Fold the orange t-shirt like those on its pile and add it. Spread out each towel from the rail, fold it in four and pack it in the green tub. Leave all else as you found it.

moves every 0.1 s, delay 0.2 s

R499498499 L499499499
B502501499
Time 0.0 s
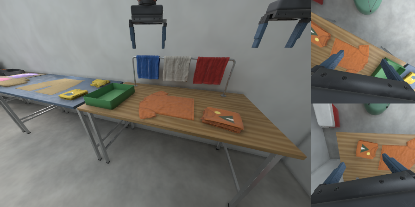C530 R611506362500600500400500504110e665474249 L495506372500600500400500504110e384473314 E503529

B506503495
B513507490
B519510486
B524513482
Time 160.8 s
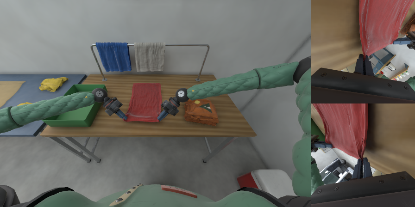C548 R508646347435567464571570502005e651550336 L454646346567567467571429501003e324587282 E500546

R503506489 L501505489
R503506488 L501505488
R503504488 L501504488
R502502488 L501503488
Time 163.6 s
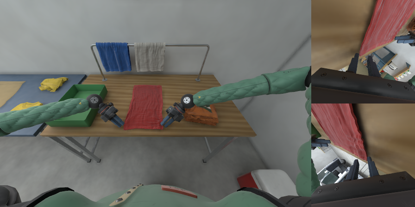C548 R516649338435567464571570502026e659552330 L448649337567566467571429501026e319584272 E500546

R508484506507495497500 L493483506507505503500
R504482512510493495500e490474508 L497482512511507504500
R502480518513492494500 L498480518513508505500
R502478523514491494500 L498478524514509506500
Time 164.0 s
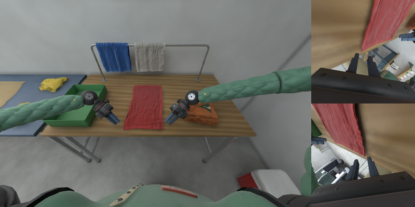C548 R521644340437570466572569508026e663547326 L442643338565570468572431495026e317580270 E500546

R502478527514490494500 L499478527514509507500
R502479531514491495500 L500478530514509506500
R502480534514491495500 L500480533514509506500
R501484534514491494500e480478512 L500484535514509506500
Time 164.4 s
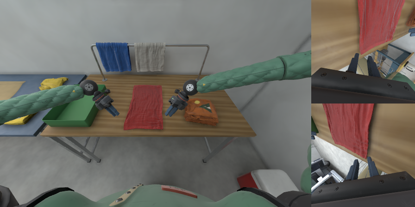C548 R522635350448581473575558531026e658534328 L441635348554581476576441473026e319578276 E500546

R501488534514491494500 L501487534514510506500e513498528
R500492532512489494500 L500492533512511506500
R500496532509487494500 L502496532509512506500
R499499533507486494500 L504499533507514506500
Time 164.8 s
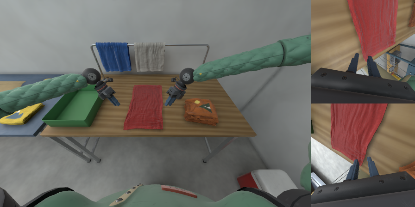C548 R522629363457588483574546550026e651523331 L440628362545588485575454453026e323577286 E500546

R498500534507485495500 L506499534507515506500
R497500535507484495500 L508499536507516506500
R496500536506484494500e469503522 L509500536506516506500
R495500537506484494500e467502522 L510500537506515506500e528500538
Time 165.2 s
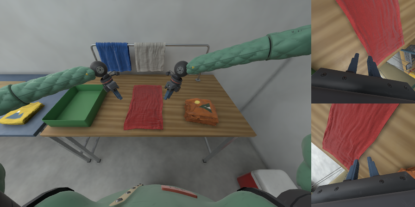C548 R521628380468594488563530571026e642522337 L441627379533594489566469432026e331578298 E500546

R495500536506485494500 L510500536506514506500
R494500537507485494500 L511499537507515506500
R495501537507485495500 L510500537507516506500
R495501537506485495500 L510501537507516506500
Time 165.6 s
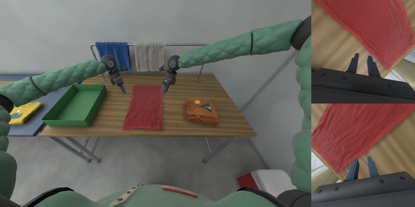C548 R518628396480597490545519587026e630522345 L445628395522597491550480416026e341577313 E500546

R495502536506485494500e467508518 L509502536506515506500
R495502535505486495500e467508517 L508502535505513506500
R496503534504489496500 L506503534504511505500
R497507533503491496500 L506507533503509503500
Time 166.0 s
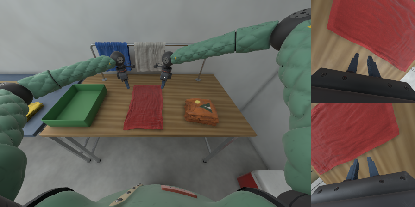C548 R515630413489599495525507597026e618523351 L448629412512599495529492405026e352577325 E500546

R497511532502492497500 L506510532502508503500
R496515533502493497500 L505514532502508503500
R497517532502493497500 L504517531502507503500
R497517529502493498500 L504517528502506503500
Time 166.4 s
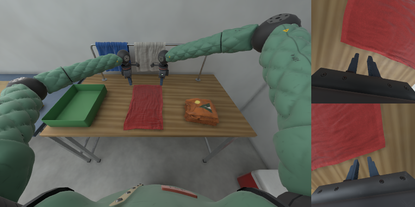C548 R513633428496600498510503599026e608528356 L451633427506600498515497401026e363576334 E500546

R498515524502495498500 L504515523502506502500
R499511517501496498500 L503511517501504502500
R499507511501497499500 L501507511501502502500
R500502505 L501502505
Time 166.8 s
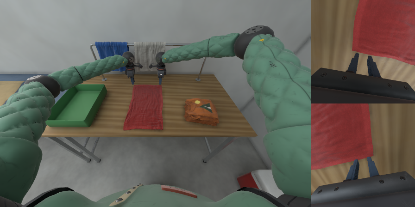C548 R511641441500600499500501600026e598536360 L452641439502600499505499400026e372578339 E500546

L501499500501501500500
hold
hold
hold
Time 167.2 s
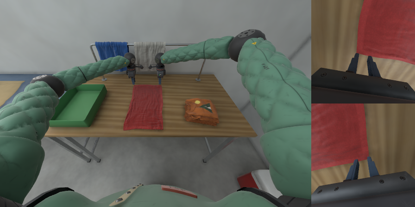C548 R511643444500600500498500600026e595539361 L452643443500600500502500400026e375579341 E500546

hold
R501499500
R500499500
R500499499
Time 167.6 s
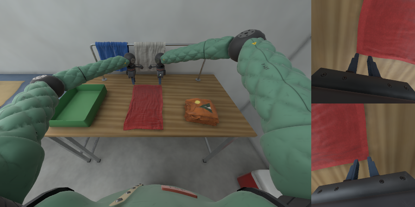C548 R511644444501600500498500600026e595539361 L452643443500600500502500400026e375579341 E500546

hold
hold
R502501499500500500504 L502501499500500500504
R502505499e489512504 L503505500
R503509498 L503508501
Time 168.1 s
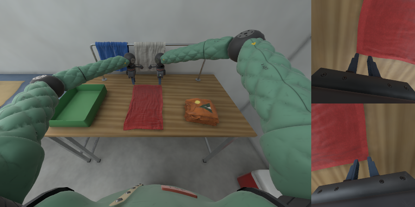C548 R510644445501600500498500600026e594539361 L452643443500600500502500400026e375579341 E500546

R503510498 L504510502
R503512499 L504511502
R503511499 L504511501
R503509499 L504510501
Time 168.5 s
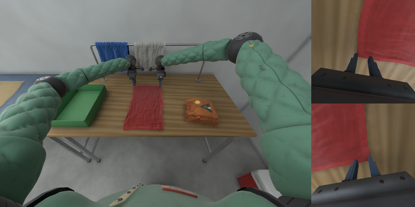C548 R511649444501600500498500600030e594541361 L453648444500600500502500400030e377581342 E500546

R502507499 L504508501
R502506498 L503505500
R502504498 L502503500
hold
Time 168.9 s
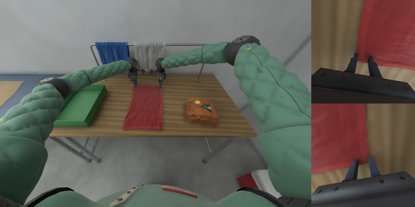C548 R512653444501600500498500600030e594544362 L454653445500600500502500400030e379583342 E500546

L501499499
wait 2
R501499499
hold
R501499499 L501499499
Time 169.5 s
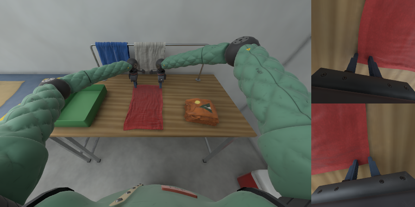C548 R512654444501600500498500600030e594545362 L455654445500600500502500400030e379584343 E500546

R501500499 L501500499
R501502499 L501501499
R501502499 L500501499
R501502499 L500502499
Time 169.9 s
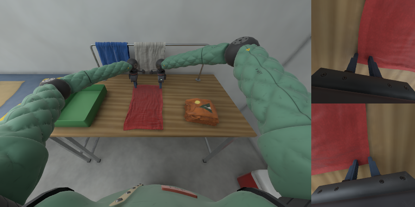C548 R512655444501600500498500600030e594545362 L455654445500600500502500400030e379584343 E500546

hold
L501501499
hold
hold
hold
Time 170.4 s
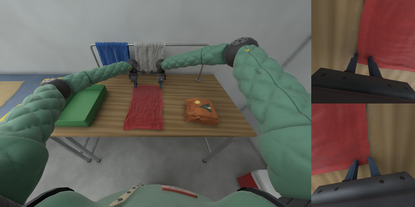C548 R512655445500600500498500600030e594546362 L454655445500600500502500400030e379584343 E500546

R501502498500500500493 L501502498500500500493
R501502497 L501501496
R501502495 L501501495
R501502495501500500493 L500501495500500500493
R501501495 L500501495
R501502495500500500493 L501502495500500500493
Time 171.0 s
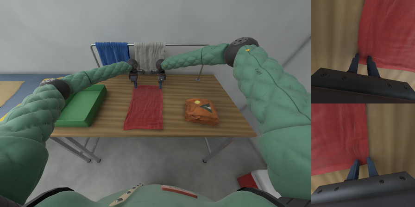C548 R512655444501600500498500600023e594545362 L455655445500600500502500400023e379584343 E500546

R501502495 L501502495
R501501495500500500497 L500501496500500501497
R501502495 L501501496
R501502497500500500497 L501501497500500500497
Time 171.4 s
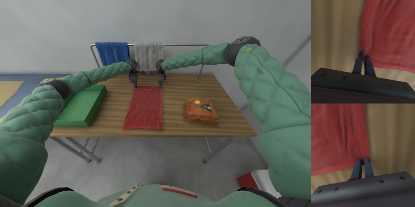C548 R512655443501600500498500600010e595545362 L455655443501600500502500400009e378585342 E500546

hold
hold
L501501498499500500504
hold
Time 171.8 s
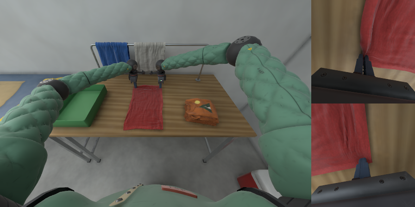C548 R512655442501600501498499600000e595544362 L454655443500600501502501400004e377584342 E500546

hold
hold
hold
R501498498
R501495499499500500500
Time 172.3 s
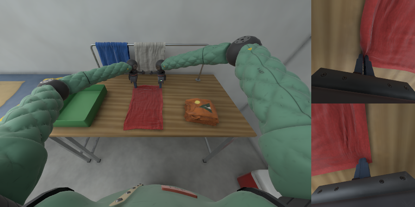C548 R512655442501600501498499600000e595544362 L454655443500600500502500400004e377584342 E500546

R501493501497500500500
R501493502495500500500
R501495500496500500500
hold
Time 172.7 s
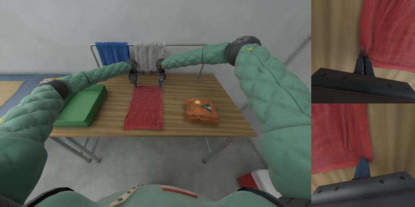C548 R512653443501600497498503600000e595544362 L454655442500600500502500400004e377584342 E500546

hold
hold
R501498501497500500540
R500498503495500500500
R500502502496500500500
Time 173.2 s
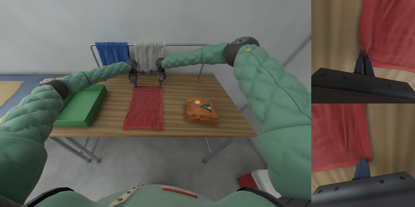C548 R512653443501600495498505600000e594545362 L454655442500600500502500400004e377584342 E500546

R500506500
R501505499
hold
hold
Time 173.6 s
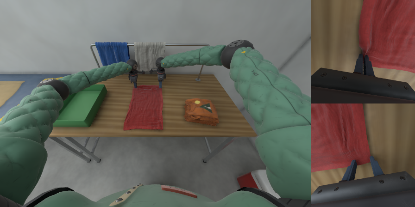C548 R512654444501599489498511599040e591548363 L455655442500600500502500400004e377584342 E500546

hold
R501500499
R501501498
R501502498
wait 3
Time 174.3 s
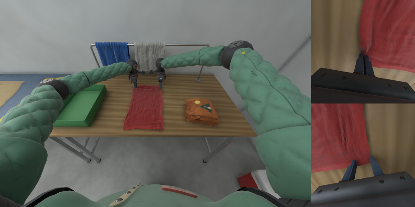C548 R512655444501599490498510599040e591549363 L454655443500600500502500400004e377584342 E500546

hold
R501502498
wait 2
R501503497500500500493
R501503495
R501502494
R501502494499500500493
R501502494
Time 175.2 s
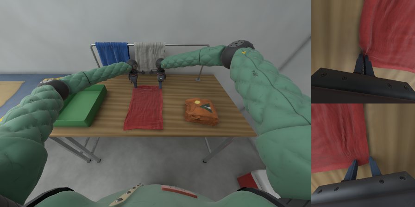C548 R512655443501600491498509600033e592548363 L455655443500600500502500400004e378584342 E500546

R501502493499500500493
R501502493
R501502494499500500493
R501502495
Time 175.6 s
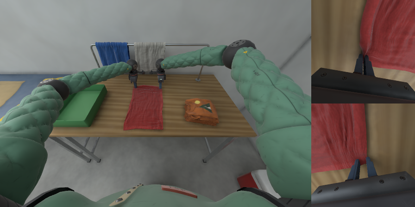C548 R512655442501600490498510600020e593548363 L455655443500600500502500400004e377584342 E500546

R501502497500500500495
hold
R501502498499500500497
hold
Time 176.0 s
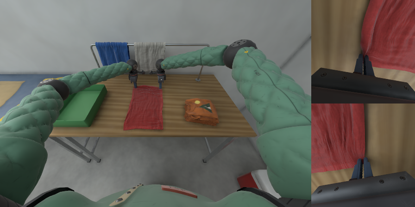C548 R512655441501600490498510600007e593548362 L455655443500600500502500400004e377584342 E500546

hold
hold
R501497498
R500492498501500500500
R500489498506500500500
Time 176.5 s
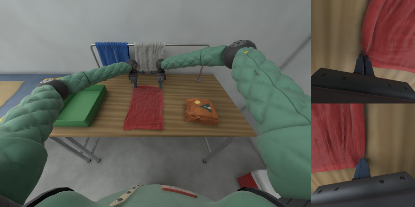C548 R512655441501599489498511599000e593548362 L454655443500600500502500400004e377584342 E500546

R500487498510499500500
R500490498508500500500
hold
hold
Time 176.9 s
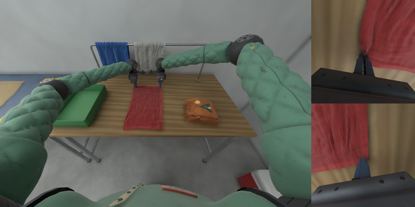C548 R512651440501600499497501600000e596543361 L454655442500600500502500400004e377584342 E500546

R501499500
L501501499
hold
R501498499500500501540
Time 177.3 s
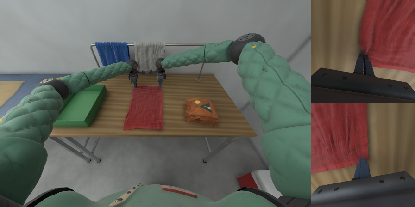C548 R512651440501600500498500600000e597542361 L454655442500600500502500400004e377584342 E500546

R501498499500500501540
R501499499500500500540
R501499499500500500538
hold
hold
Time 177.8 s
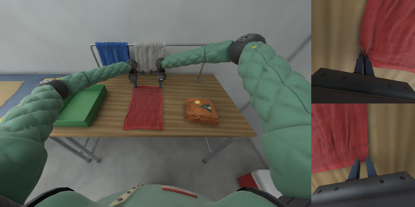C548 R512651440500600500498500600030e597542361 L454655442500600500502500400004e377584342 E500546

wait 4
R500501497
R500503495
R500504494
R499503494
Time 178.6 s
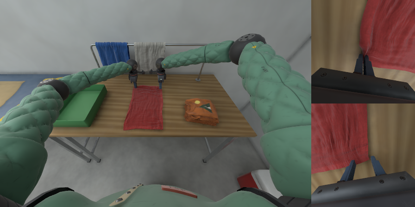C548 R512651440500600500498500600046e597542361 L454655442500600500502500400004e377584342 E500546

R499503494
R499503494
R500502496
hold
